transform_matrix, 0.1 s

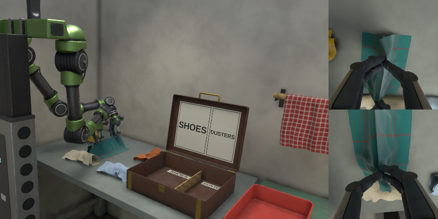R 431 -6 872, 0 0 -100, -5 -100 0, 0, tips 0 -9 144, 12 5 145, -12 4 146. L 589 -9 872, 0 0 -100, -5 -100 0, 0, tips 0 6 146, 12 -6 147, -12 -6 146. Base. Camera -783 -1378 1532, 80 56 -23, 58 -81 5
right matrix: 0.999 -0.051 0.003 0.431 -0.051 -0.999 0.002 -0.006 0.003 -0.002 -1.000 0.872; gripper: 0.000; thumb: 0.000 -0.009 0.144; index: 0.012 0.005 0.145; middle: -0.012 0.004 0.146
left matrix: 0.999 -0.053 -0.002 0.589 -0.053 -0.999 -0.004 -0.009 -0.001 0.004 -1.000 0.872; gripper: 0.000; thumb: 0.000 0.006 0.146; index: 0.012 -0.006 0.147; middle: -0.012 -0.006 0.146
base: 0.000 0.000 0.000

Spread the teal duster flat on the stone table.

right matrix: 0.999 -0.051 0.003 0.431 -0.051 -0.999 0.002 -0.005 0.003 -0.002 -1.000 0.897; thumb: 0.000 0.000 0.140; index: 0.012 -0.002 0.142; middle: -0.012 -0.005 0.143
left matrix: 0.999 -0.053 -0.002 0.589 -0.053 -0.999 -0.004 -0.009 -0.002 0.004 -1.000 0.898; thumb: 0.000 -0.009 0.139; index: 0.012 0.006 0.142; middle: -0.012 0.004 0.142
